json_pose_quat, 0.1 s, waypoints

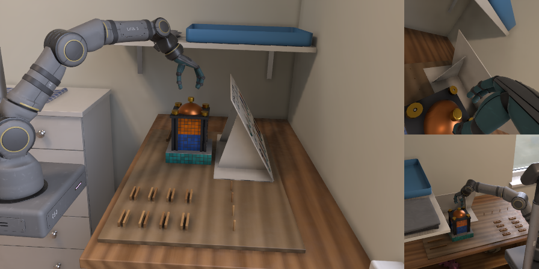R 472 409 1072, 2 1 -100, 94 34 2, 48, tips 12 10 105, 20 70 106, 5 70 105. Base. Camera 600 -832 1344, -6 94 -34, 100 7 3
{"arm": {"position": [0.472, 0.409, 1.072], "rotation": [0.003, 0.572, 0.820, 0.009], "gripper": 0.048, "thumb": [0.012, 0.010, 0.105], "index": [0.020, 0.070, 0.106], "middle": [0.005, 0.070, 0.105]}, "base": [0.000, 0.000, 0.000]}

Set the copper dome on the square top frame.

{"arm": {"position": [0.437, 0.408, 1.099], "rotation": [0.004, 0.572, 0.820, 0.009], "gripper": 0.060, "thumb": [0.012, 0.003, 0.104], "index": [0.020, 0.076, 0.106], "middle": [0.005, 0.075, 0.105]}}
